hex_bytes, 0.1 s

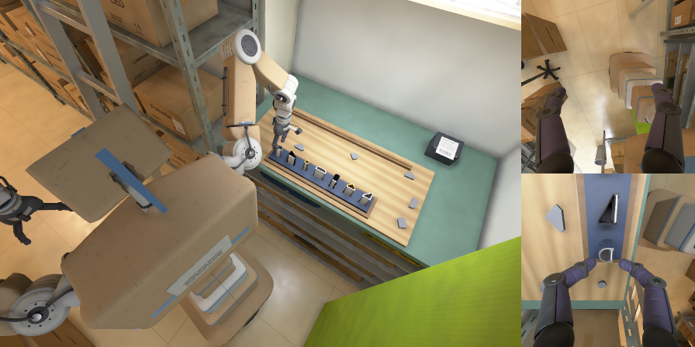R 84 856 687, -2 100 -2, -57 -3 -82, 34, tips 0 -26 146, 0 24 147. L -645 724 263, 0 100 0, 71 0 70, 126, tips 0 75 146, 0 -74 147. Base. Camera 979, 0 85 53, 100 0 0

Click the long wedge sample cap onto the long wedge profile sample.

7777328047FF80972B88B800800800800800800800800800800800800000800800800800800800800800800
